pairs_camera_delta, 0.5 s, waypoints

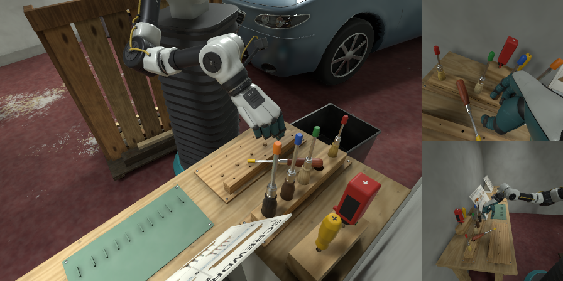R 151 -25 617, 33 57 75, 54 54 -64, 22, tips 15 21 125, 15 72 125, 6 44 74, -10 40 66, -21 39 59. Base. Camera 598, -9 -73 -68

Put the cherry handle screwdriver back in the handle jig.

position x=+31 y=+41 z=+46 rotation rx=+5.7 ry=+28.5 rz=+13.3 grip=+1 thumb thumb_x=+0 thumb_y=+0 thumb_z=+0 index index_x=+0 index_y=+0 index_z=+0 middle middle_x=+0 middle_y=+0 middle_z=+0 ring ring_x=+0 ring_y=+0 ring_z=+0 little little_x=+0 little_y=+0 little_z=+0 | base forward=+0 left=+0 turn_left=+0.0
